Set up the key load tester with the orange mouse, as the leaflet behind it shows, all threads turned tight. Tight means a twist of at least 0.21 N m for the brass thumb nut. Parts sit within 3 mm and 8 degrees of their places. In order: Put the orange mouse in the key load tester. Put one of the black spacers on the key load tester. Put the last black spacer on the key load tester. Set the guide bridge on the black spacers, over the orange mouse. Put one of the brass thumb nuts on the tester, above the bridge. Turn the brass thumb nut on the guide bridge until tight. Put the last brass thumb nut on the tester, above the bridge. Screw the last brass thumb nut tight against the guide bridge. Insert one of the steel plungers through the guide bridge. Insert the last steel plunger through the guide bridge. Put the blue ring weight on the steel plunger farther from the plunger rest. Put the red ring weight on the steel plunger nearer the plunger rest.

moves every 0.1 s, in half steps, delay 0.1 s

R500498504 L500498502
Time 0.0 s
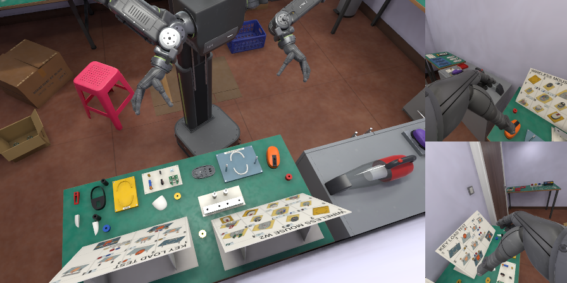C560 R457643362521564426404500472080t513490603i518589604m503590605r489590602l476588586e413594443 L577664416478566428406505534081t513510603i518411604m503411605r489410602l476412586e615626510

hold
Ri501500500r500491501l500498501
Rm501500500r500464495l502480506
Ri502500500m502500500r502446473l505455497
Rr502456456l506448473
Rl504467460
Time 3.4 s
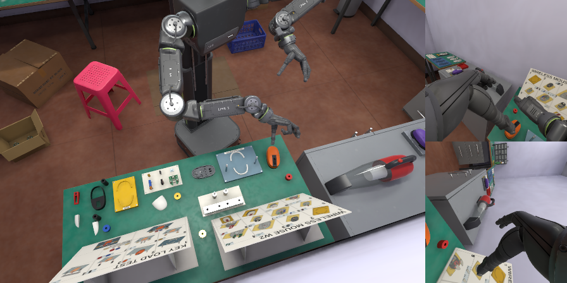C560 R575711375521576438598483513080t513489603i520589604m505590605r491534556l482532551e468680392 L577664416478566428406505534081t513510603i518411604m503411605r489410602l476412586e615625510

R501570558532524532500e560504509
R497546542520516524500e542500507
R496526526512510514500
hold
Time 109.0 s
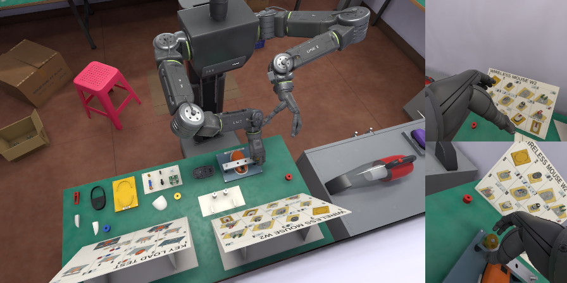C560 R551736367500600500530500405044t512511604i520568605m505567605r492534554l482533548e480660362 L557664358458566438419504559081t513510603i518411604m503411605r489410602l476412586e620626437

R499500503r500500502l501500501
R499500503500480500500l500500501e492486496
R499500503500444500500l500500501
R496498501500414500500l500500501
R496498501502398499500e441460485
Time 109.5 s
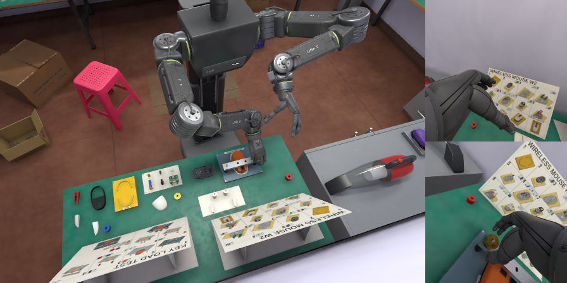C560 R551737367499600500549500413044t512511604i520568605m505567605r492534556l482533549e476657361 L557664358458566438419504559081t513510603i518411604m503411605r489410602l476412586e620626437

R496498501502394499500e455450489
R496498501502392499500
R498498501501414497500
R499500503501450497500
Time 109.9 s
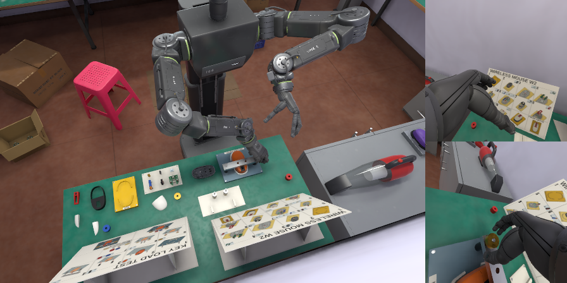C560 R550737367499600500592501462044t512511604i520568605m505567605r492534556l482533550e470648360 L556664358458566438419505559081t513510603i518411604m503411605r489410602l476412586e620626437

hold
R499500503
hold
hold
Rt500505500i500495500m501495500
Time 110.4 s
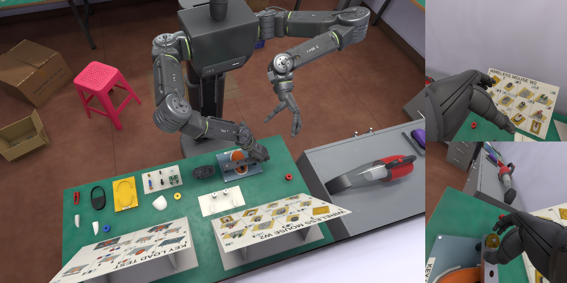C560 R551737367500600501597500475044t512511604i520568605m505567605r492534556l482533550e470647360 L557664358458566438419505559081t513510603i518411604m503411605r489410602l476412586e620626437

hold
hold
Rt500504500i500496500m500496500
Ri500496500m500496500
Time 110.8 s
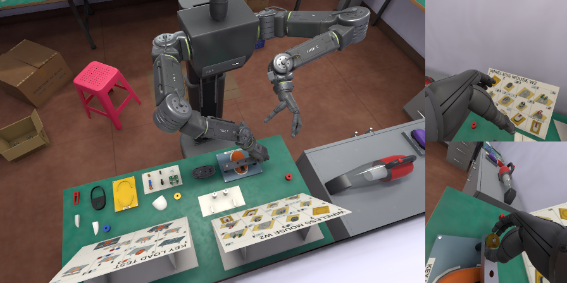C560 R551737367500600501597500475034t512516604i520563605m506562605r492534556l482533550e470647360 L557664358458566438419505559081t513510603i518411604m503411605r489410602l476412586e620626437

Rt500503500i500496500m500496500
Rt500503500i500496500m500496500
Rt500503500i500496500m500496500
Rt500503500i500496500m500496500
Rt500503500i500496500m500501500
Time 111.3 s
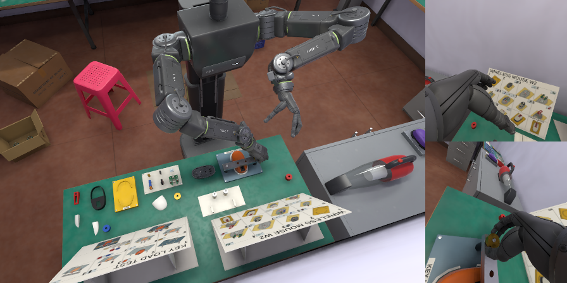C560 R551737367500600501597500475025t513519604i520557605m506557605r492534556l482533550e470647360 L557664358458566438419504559081t513510603i518411604m503411605r489410602l476412586e620626437

Ri500499500m500498499
Rt501513497i499495498m499493497r500500498l501500499
Rt502521494i499491497m499489496l501500498
Rt502516496i499492498m499491497r500500497
R499500503500508500500t502516495i499491498m500491497l500500498
R499498503500522500500t502516495m500491497r500500498l500500498e497514499
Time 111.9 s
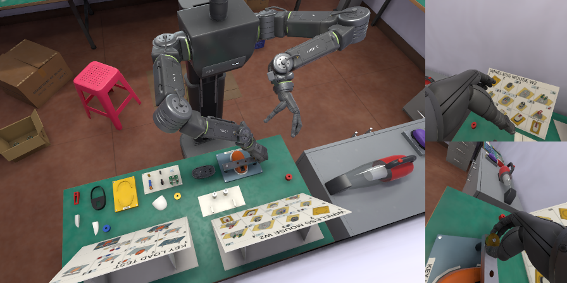C560 R551737367500600501597500475022t512522604i520556605m505556605r492534553l482533548e470647360 L557664358458566438419504559081t513510603i518411604m503411605r489410602l476412586e620626437

R499498503499532498500t503517495r500500498
R499498503499538498500t504518495m500490497r500500498l500500498
R498500501500540500500t505520494i498490497m499489496r500500498
R498500501500542500500t506523492i498489496m499487495r500500498l500501498
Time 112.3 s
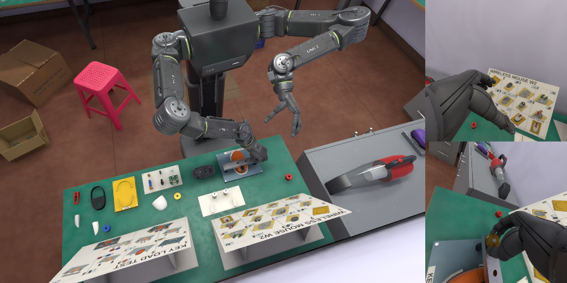C560 R551737367500600501590500456022t510521604i520555605m506557605r492534551l482533545e469652359 L557664358458566438420505559081t513510603i518411604m503411605r489410602l476412586e620625437

R498500501498542501500r500500498e513520502
R497498499498542501500t506523492i498490497r500500498l500501498
R496498499500542500500r500501498
R495498497500542500500
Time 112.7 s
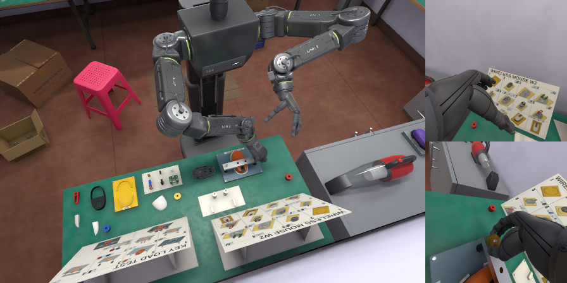C560 R551737368500600501573500432020t509523604i520553604m505557605r492534548l482534543e471656360 L557664359458566438419504559081t513510603i518411604m503411605r489410602l476412586e620626437

R495498497500542500500t509522492m499485494l500501500
R493500498498542501500e523514505
R493500498498544501500
R492500496500544500500t511522492i498493497r500501499
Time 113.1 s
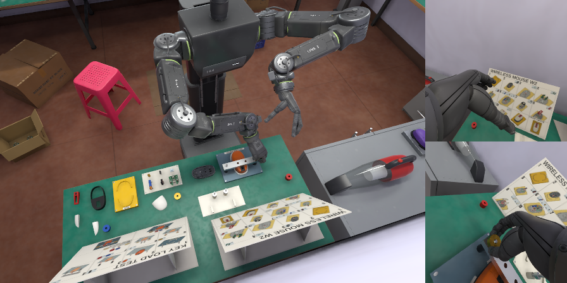C560 R551737368501600500557500418020t509523603i520553604m506558606r492535548l482535543e475659361 L557664359458566438419504559081t513510603i518411604m503411605r489410602l476412586e619626437

R492498496500536500500
R491498497
hold
Rt512523492i498493498m499483493r499501500
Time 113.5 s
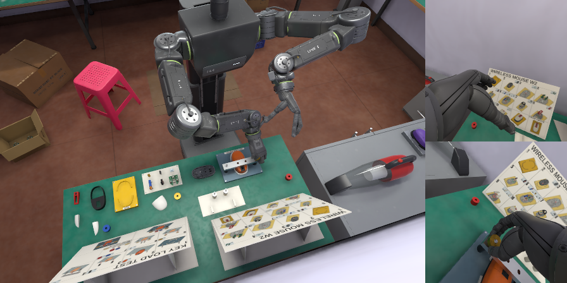C560 R552737368501600500541500409020t509523603i520552604m506558606r492536547l482535543e478661362 L557665358458566438419504559081t513510603i518411604m503411605r489410602l476412586e619626437

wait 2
Rt506512497i499496499m498491497
Rt499500500i500500499m499500500r501500500
R491496497t499499500i500501500m499501500
Rt500498500i499501500m500501500
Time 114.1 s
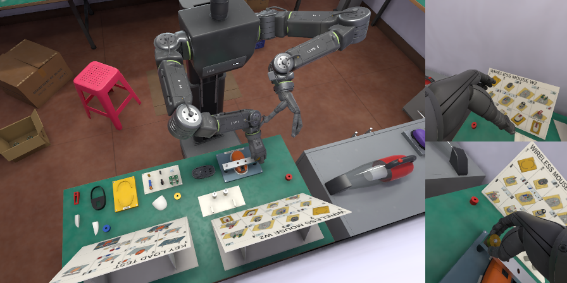C560 R551737367501600500540500409024t509521604i522555605m506560606r492536547l482535543e477661362 L557664358458566438420504559081t513510603i518411604m503411605r489410602l476412586e619626437

Rt500498500i499501500m500501500
Rt500498500i499500500m500503500
R499500503t501492500i499508499m500507499r500498502l500498502
Rt503491500i499512499m499507499r499499503l500499503
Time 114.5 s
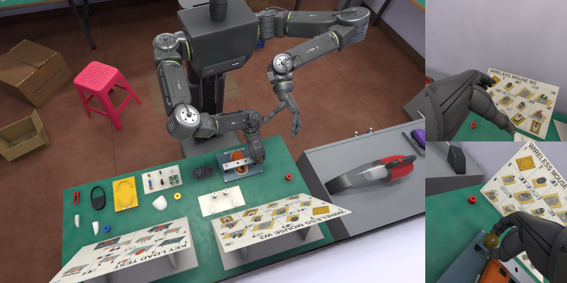C560 R550737367500600500540500408034t509516604i521561605m506565605r492535548l482534544e477661362 L556664358458566438420504559081t513510603i518411604m503411605r489410602l476412586e619626437

Ri499511500l500498504
R501498502i500505501m499502500r500498503
Rt501499501i500500501r500499505l500500502
Rl501500501
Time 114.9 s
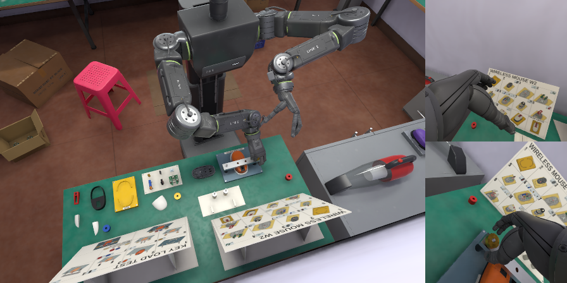C560 R551737367500600500540500408045t512511604i520568605m505568605r492534553l481533548e478661362 L557664358458566438419504559081t513510603i518411604m503411605r489410602l476412586e620626437

R499500503l501500501
Rt501500500r500500502l500500501
Rr500500501l500500501
Rl500500501
R496488501t500498500i500502500m500502500e499486498
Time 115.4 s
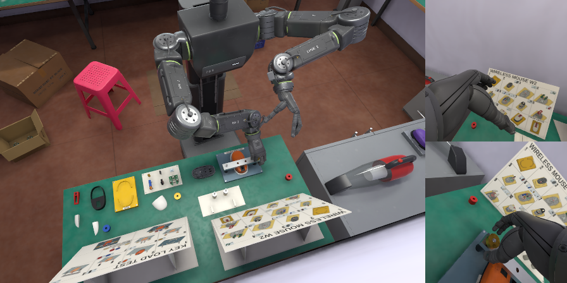C560 R551737367500600500540500408044t513511605i520568605m505568605r492534555l482533549e478661362 L557664358458566438419504559081t513510603i518411604m503411605r489410602l476412586e620626437

R491468499500498500500e494468495
R472460490500494500500e476452491
R445466479500484500500l501500501e439454486
R418480465500476500500e403460484
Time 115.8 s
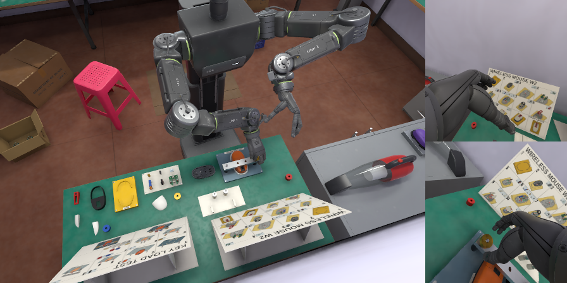C560 R547731365500600500544500410048t512509605i520569605m505570605r492534555l482533549e473654360 L557665358458566438419504559081t513510603i518411604m503411605r489410602l476412586e620626437

R400488456500470500500e377466490
R391492453501470502500e368470500
R389494453501468502500e365474511
R389496455501468502500e357494524
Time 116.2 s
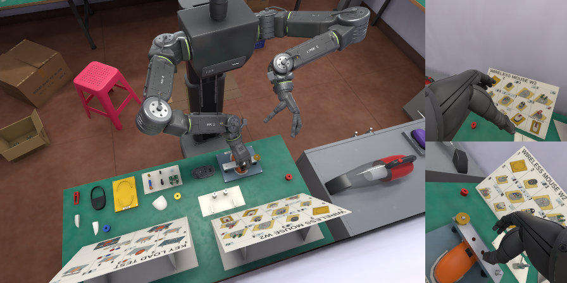C560 R528730357500600500560500420048t512509605i520569605m505570605r492534555l482533550e449648360 L556664358458566438420505559081t513510603i518411604m503411605r489410602l476412586e620626437

R389496453500468500500e349510539
R389500453500468500500e363518550
R389506453500468500500e379514555
R391516453500468500500e400512555
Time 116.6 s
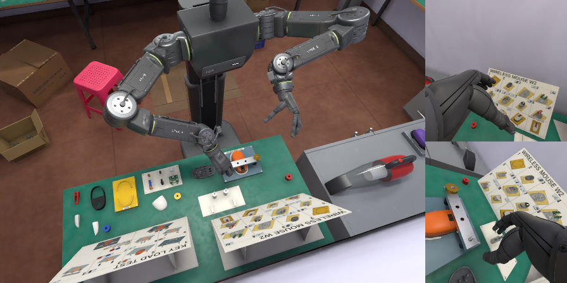C560 R507730348500600501576500434048t512509605i520569605m505570605r492534555l482533550e423650368 L556664358458566438420505559081t513510603i518411604m503411605r489410602l476412586e620626437

R393522452500466500500e416514554
R393528454499466503500e437510545
R395528453498466501500e451508538
R395528453498468501500e461520535
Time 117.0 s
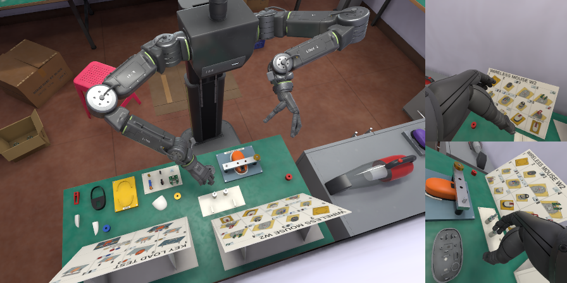C560 R487735339500600501588501452048t512509605i520569605m505570605r492534555l482533550e409652377 L556664358458566438420505559081t513510603i518411604m503411605r489410602l476412586e620626437

R395528453498468501500
R398526456498468501500
R408522460500468500500
R430516472500476500500
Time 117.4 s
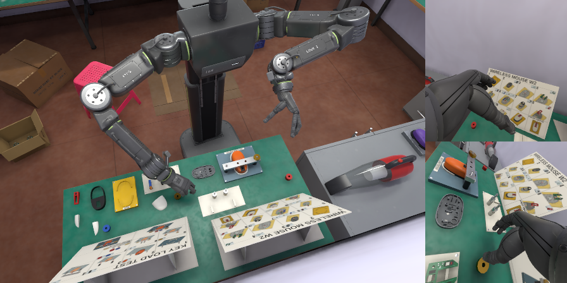C560 R468740330499600500595501470048t512509605i520569605m505570605r492534555l482533550e404657383 L556664358458566438420505559081t513510603i518411604m503411605r489410602l476412586e620626437

R464508486499486498500
hold
hold
hold
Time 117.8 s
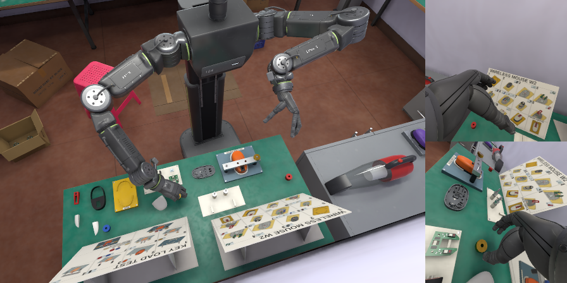C560 R463741328500600500597500475048t512509605i520569605m505570605r492534555l482533550e404659383 L556664358458566438419505559081t513510603i518411604m503411605r489410602l476412586e620626437

hold
hold
hold
R503496503
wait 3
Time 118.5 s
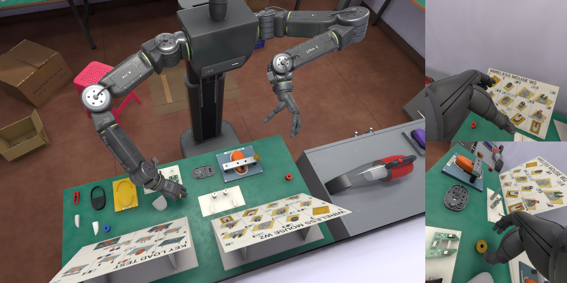C560 R464741328500600500597500475048t512509605i520569605m505570605r492534555l482533550e404659383 L556664358458566438419505559081t513510603i518411604m503411605r489410602l476412586e620626437

R501524504
R501548504499498503500
R503558503
R503550501
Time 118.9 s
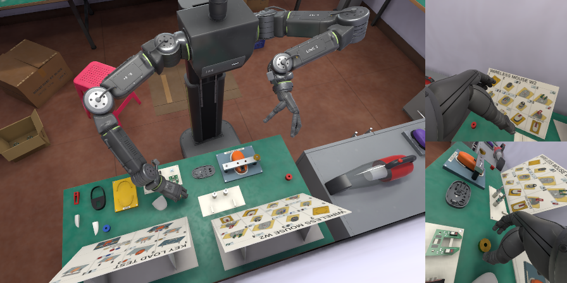C560 R464749328499600500597501476048t512509605i520569605m505570605r492534555l482533550e406662381 L556664358458566438419505559081t513510603i518411604m503411605r489410602l476412586e620626437

R501534502
R501520502
R501510504
R501506504
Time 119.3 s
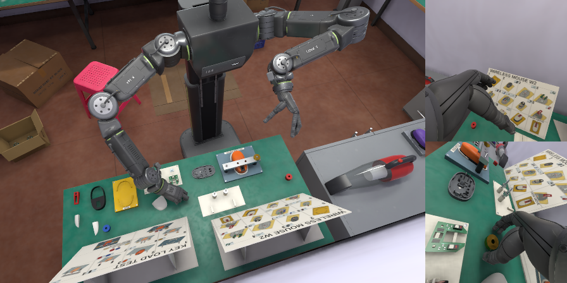C560 R464753328499600500597501476048t512509605i520569605m505570605r492534555l482533550e408665380 L556664358458566438419505559081t513510603i518411604m503411605r489410602l476412586e620626437

hold
hold
hold
Rt500503500i500497500m500497500
Rt500505500i500495500m500495500
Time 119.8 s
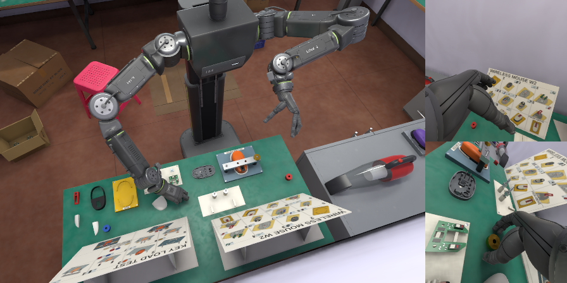C560 R464754328499600500597501476045t512510605i520568605m505569605r492534555l482533550e408665380 L556664358458566438419505559081t513510603i518411604m503411605r489410602l476412586e620626437

Ri500495500m500495500
Rt500504500i500495500m500495500
Rt500504500i500495500m500495500
Rt500504500i500495500m500495500
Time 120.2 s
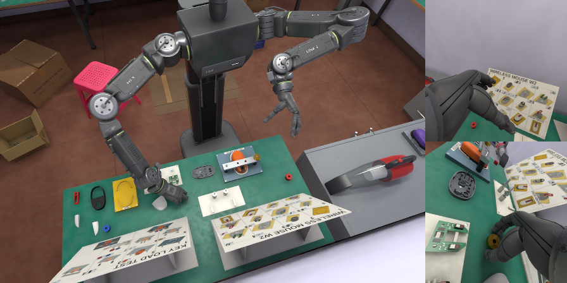C560 R464754328499600500597501476035t512515605i520562605m505563605r492534555l482533550e408665380 L556664358458566438419505559081t513510603i518411604m503411605r489410602l476412586e620626437

Rt500504500i500495500m500495500
Rt500505500i500495500m500495500
Rt500505500i500495500m500495500
Rt500505500i500494500m500495500
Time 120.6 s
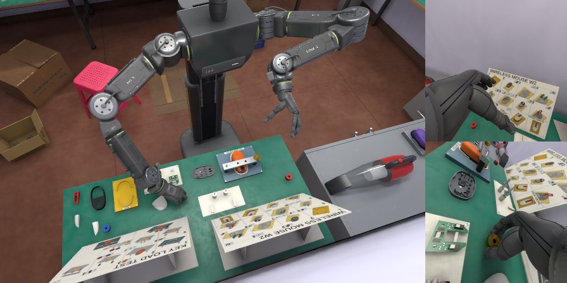C560 R464754328499600500597501476025t513519605i520557606m505558605r492534555l482533550e408665380 L556664358458566438419505559081t513510603i518411604m503411605r489410602l476412586e620626437

R501498502t500502500i500499500m500499500
Rt501510498i499496499m500496499r500500499l500500499
Rt502519495i499493498m500493497r500500497l500500498
Rt502523493i498490497m500490496
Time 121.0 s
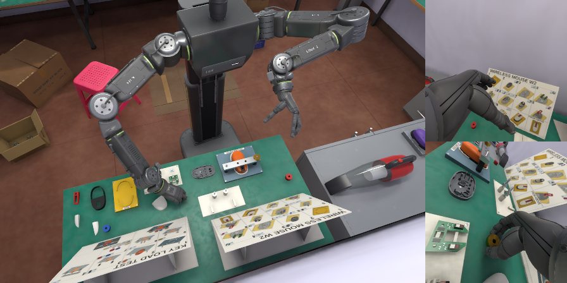C560 R464754328499600500597501476023t513520605i520556606m505557606r492534555l482533549e408665380 L556664358458566438419505559081t513510603i518411604m503411605r489410602l476412586e620626437

R503494503l500500498
R506480506t502522493i498487496m499489496r500500498l500500498e497486499
R516462510r500500498e497474497
R539454523r500500498l501500498
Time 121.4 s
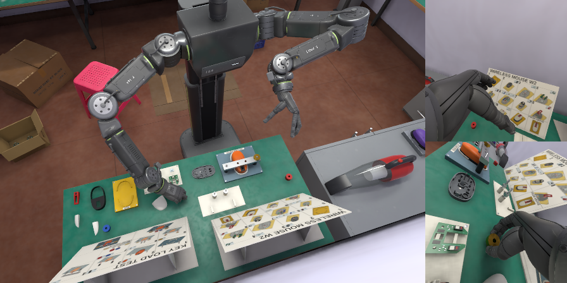C560 R465750329499600500597501476022t512521605i520555606m505556605r492534551l482533546e407662380 L556664358458566438419505559081t513510603i518411604m503411605r489410602l476412586e620626437

R564452537
R587454550i498488496r500500498l500501498
R600454557
R607454559501500497500e526478475
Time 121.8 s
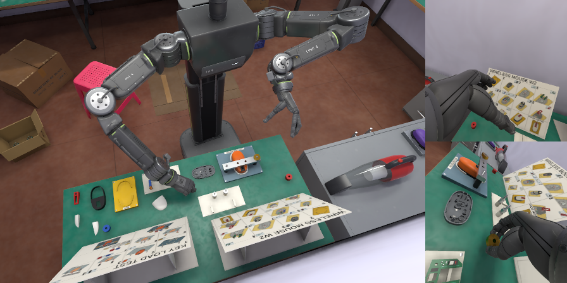C560 R481742338499600499597501476022t512521605i520555606m505556605r492534549l482534544e409657378 L556664358458566438419505559081t513510603i518411604m503411605r489410602l476412586e620626437

R607454561r500501498l500501498e531488473
R608454563e535496472
R607456561
R605456559
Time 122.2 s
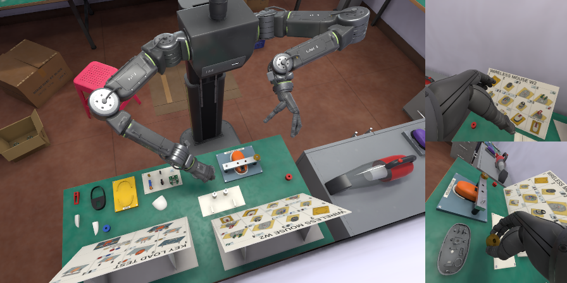C560 R498735347500600500597500476022t512521605i520555606m505556605r492535548l482535543e415655373 L556664358458566438419505559081t513510603i518411604m503411605r489410602l476412586e619626437

R597460555r500501499
R582472548
R566486538
R542500527
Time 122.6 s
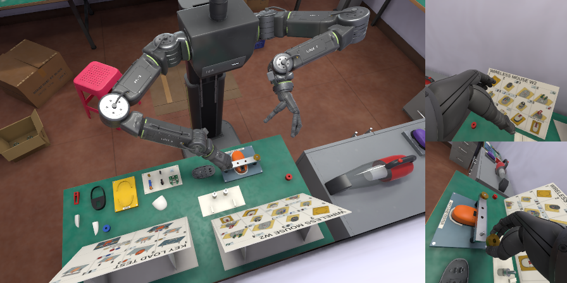C560 R514729356500600500597500476022t512521605i520555606m505556605r492535547l482535543e423656368 L556664358458566438419505559081t513510603i518411604m503411605r489410602l476412586e619626437

R521506514
R506508506
R501504504
R501502502
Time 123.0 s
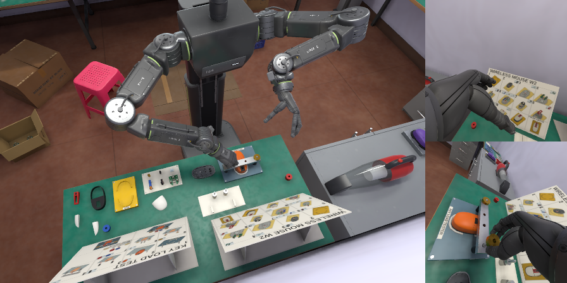C560 R517731357500600500597500476022t512521605i520555606m505556605r492535547l482535543e426658367 L556664358458566438419505559081t513510603i518411604m503411605r489410602l476412586e620626437

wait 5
R499498503
R497500503
hold
hold
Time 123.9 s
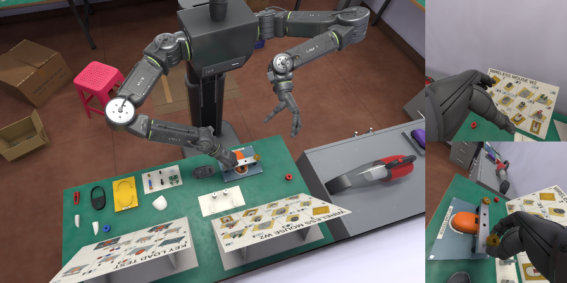C560 R517731357500600500597500476022t512521605i520555606m505556605r492535547l482535543e426658367 L556664358458566438419505559081t513510603i518411604m503411605r489410602l476412586e620626437

R501498502
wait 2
R501500504
R501504504503502501500
R501508504503502503500
R501510504
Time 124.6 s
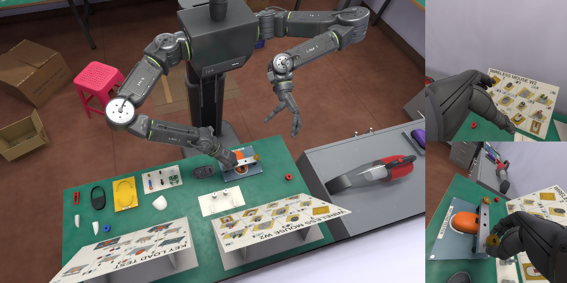C560 R517731357500600501597501476022t512521605i520555606m505556605r492535547l482535543e426658367 L556664358458566438419505559081t513510603i518411604m503411605r489410602l476412586e620626437

R501510504
R501510502
R499510503e508502498
R499510503e510502497
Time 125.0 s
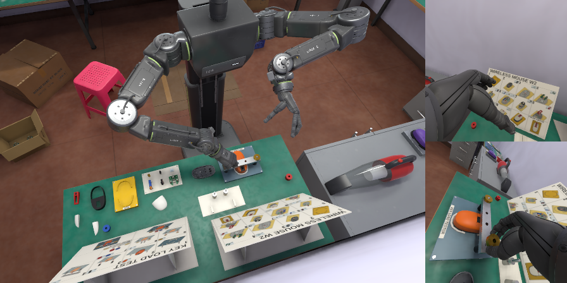C560 R517734358499600502597502475022t512521605i520555606m505556605r492535547l482535543e427659366 L556664358458566438419505559081t513510603i518411604m503411605r489410602l476412586e620626437

R499512503e508504498
R501512502
R499508503
R499504503
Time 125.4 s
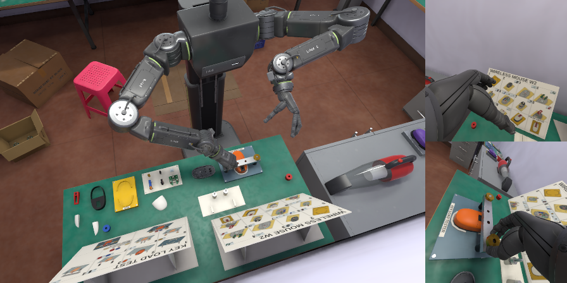C560 R517736358499600502597502475022t512521605i520555606m505556605r492535547l482535543e428660366 L556664358458566438419505559081t513510603i518411604m503411605r489410602l476412586e620626437

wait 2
Rt501512497i499494498m500495498
Rt501500500i500499500m500499500
Rt500499500i500501500m500501500
Rt500498500i500501500m500501500
Rt500498500i500502500m500502500
Rt500498500i500503500m500502500
Rt500493500i500509500m500509500r500500502l500499503
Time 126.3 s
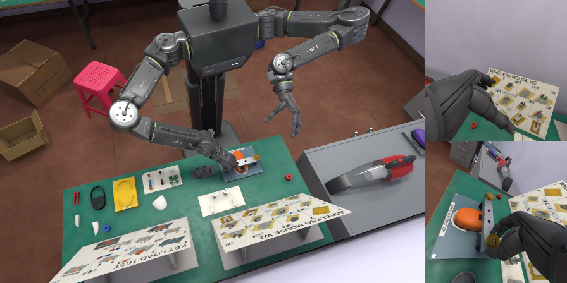C560 R517736358499600502597502475027t512518605i520558606m505558606r492535547l482535543e428660366 L556664358458566438419505559081t513510603i518411604m503411605r489410602l476412586e620626437

Rt500489499i500513499m500514499r500499503
Rt501488500i500513500m501513500r500499506l500498505
Rl500500503
hold
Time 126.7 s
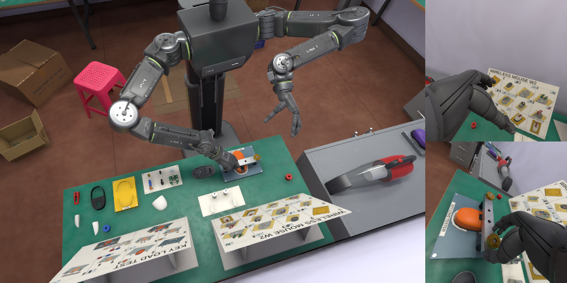C560 R517736358499600502597502475052t512507605i520571606m505572605r492534551l482533547e428660366 L556664358458566438419505559081t513510603i518411604m503411605r489410602l476412586e620626437

Rt500499500r500500502l500500501
R509500501r500500502l501499502
R524500497497500497500
R535500499
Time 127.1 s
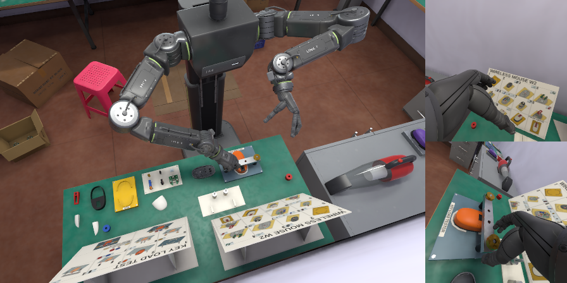C560 R519737357499600501597501475056t513505605i520573606m506573606r492534555l482533549e429661366 L556664358458566438419505559081t513510603i518411604m503411605r489410602l476412586e620626437

R534500508r500500501l500500501
R532498515
R529498514
R532498507t502507501
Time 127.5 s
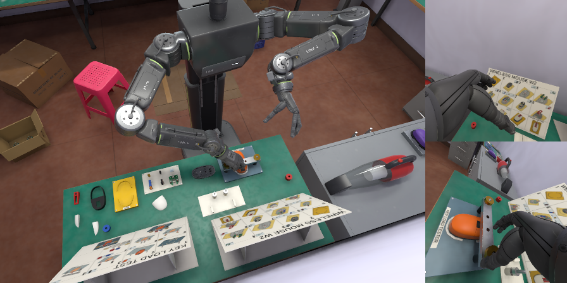C560 R524737359500600501597500475062t512498604i520573606m506573606r492534555l482533550e434663364 L556664358458566438420505559081t513510603i518411604m503411605r489410602l476412586e619626437

R530498495t501509501
R524498484t499511500
R516498476t497510500
R502498472t495508500
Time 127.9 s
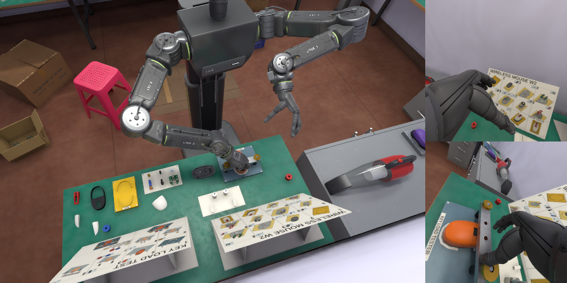C560 R529737357500600501597500475054t518507605i520573606m506573606r492534556l482533550e438663363 L557664358458566438419505559081t513510603i518411604m503411605r489410602l476412586e620626437

R490500474t493504500
R480500477t492501500
R472502486t492497499
R470502497t494493499e480488504
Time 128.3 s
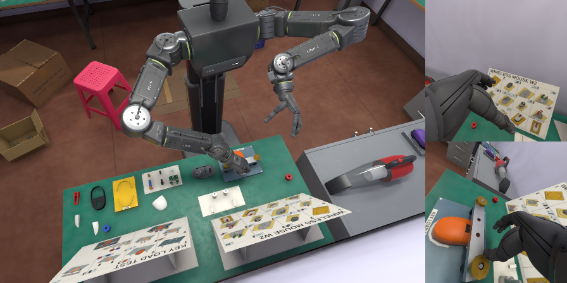C560 R527737353500600501597500475045t512516604i520573606m506573606r492534556l482533550e437661363 L557665358458566438419504559081t513510603i518411604m503411605r489410602l476412586e620626437

R469500508t496489500
R472500519t499486500
R482500529t503484500
R492500534t507486500
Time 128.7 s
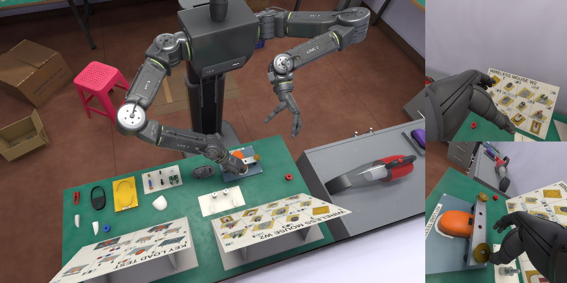C560 R523737355500600500597500476057t503504603i520573606m506573606r492534556l482533550e433661364 L556665358458566438420505559081t513510603i518411604m503411605r489410602l476412586e620626437

R506500534t511490501
R517498526t512497501
R524498517500500500500t510501501
R527500506t506504500
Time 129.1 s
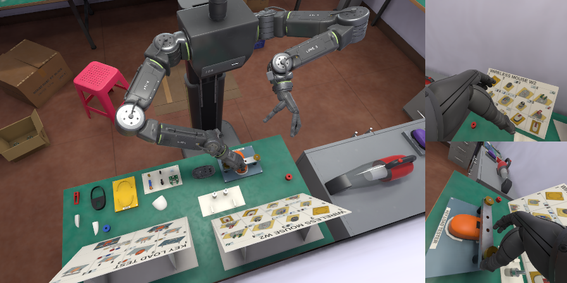C560 R525737359500600500597500476063t515497604i520573606m506573606r492534556l482533550e434662364 L556664358458566438419505559081t513510603i518411604m503411605r489410602l476412586e619626437

R525500494t503505500
R520500485t500505500
R512498479t498505501
R502498474t495505501
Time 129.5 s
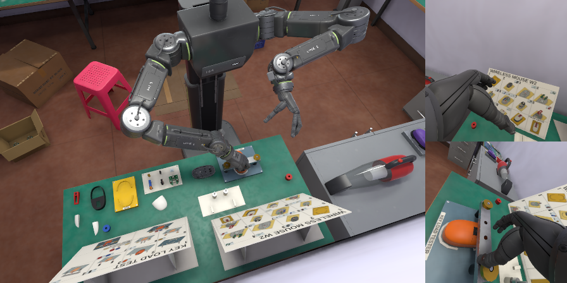C560 R529737357500600501597500475059t521502604i520573606m506573606r492534556l482533550e438663363 L556664358458566438419505559081t513510603i518411604m503411605r489410602l476412586e619626437

R492498473t494505501
R482500476
R472502484t490499500
R467502496t488494500
